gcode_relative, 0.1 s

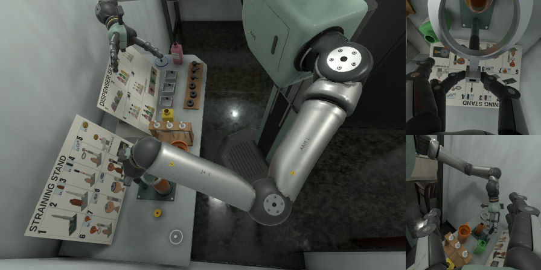R 510 -121 1296, -18 98 -11, 92 21 33, 126, tips 0 -75 145, 23 74 147, 0 74 147, -23 74 147. L 681 128 1072, 47 -25 -84, 46 89 -1, 20, tips 0 19 144, 23 -78 145, 0 -19 146, -23 -78 145. Base. Camera 500 471 1794, -13 -45 -88, -92 38 -6

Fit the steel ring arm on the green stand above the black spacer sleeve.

T2 G91 G1 X-0.3 Y-0.2 Z-1.9 A0.0 B0.0 C0.0 S5.2
